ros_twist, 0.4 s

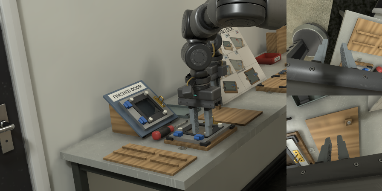R 438 -210 72, 0 0 -100, -49 -87 0, 15. L 469 284 119, 0 0 -100, 87 -49 0, 31. Base. Camera 395 1465 560, 18 -95 -27, -98 -16 -11

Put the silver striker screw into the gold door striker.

right_twist: {linear: {x: -0.012, y: -0.099, z: -0.037}, angular: {x: 0.00, y: 0.00, z: 0.00}}
right_gripper: {position: 0.015}
left_twist: {linear: {x: 0.000, y: 0.000, z: 0.000}, angular: {x: 0.00, y: 0.00, z: 0.00}}
left_gripper: {position: 0.031}
cmd_vel: {linear: {x: 0.000, y: 0.000}, angular: {z: 0.000}}
